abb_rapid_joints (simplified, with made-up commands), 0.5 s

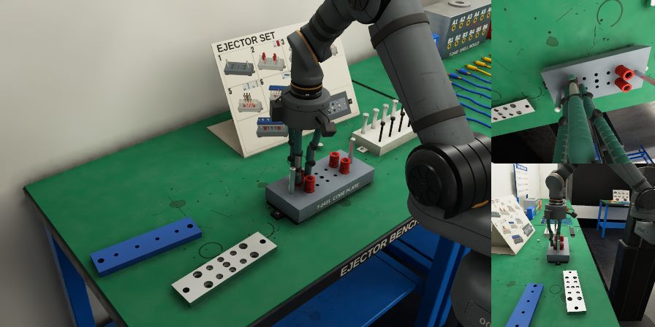R joints 77 26 38 100 -13 49 -56, 5 -531 76, 0 0 -100, -87 -50 0, 21. Torso joints 761. Base. Camera 681 104 722, -52 -64 -56, -78 63 0
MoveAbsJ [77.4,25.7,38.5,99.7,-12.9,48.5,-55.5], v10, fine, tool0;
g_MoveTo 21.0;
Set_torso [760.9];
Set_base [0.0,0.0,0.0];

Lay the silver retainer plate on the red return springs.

MoveAbsJ [77.3,25.6,38.6,99.4,-13.5,49.0,-55.1], v10, fine, tool0;
g_MoveTo 36.0;
